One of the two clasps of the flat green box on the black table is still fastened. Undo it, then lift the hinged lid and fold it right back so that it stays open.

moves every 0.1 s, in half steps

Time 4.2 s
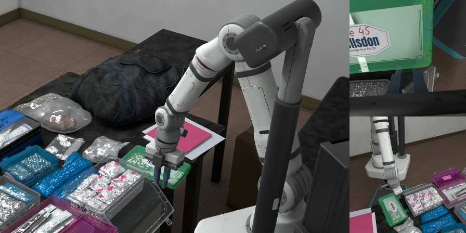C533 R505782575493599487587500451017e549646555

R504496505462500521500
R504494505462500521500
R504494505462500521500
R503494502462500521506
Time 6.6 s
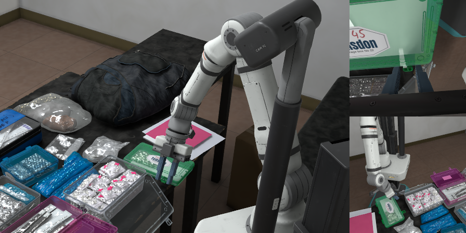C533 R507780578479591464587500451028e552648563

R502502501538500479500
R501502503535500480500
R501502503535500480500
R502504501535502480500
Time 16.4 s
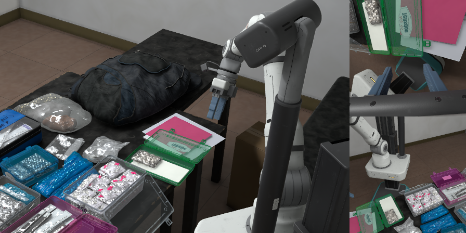C533 R546756633475586456542551575058e575653584

hold
hold
hold
hold
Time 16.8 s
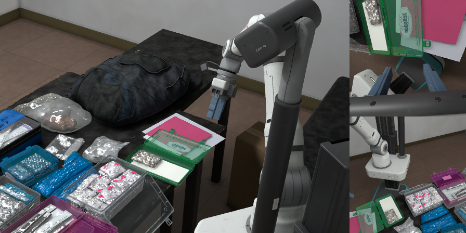C533 R545756633475586456542551575058e575653584

done
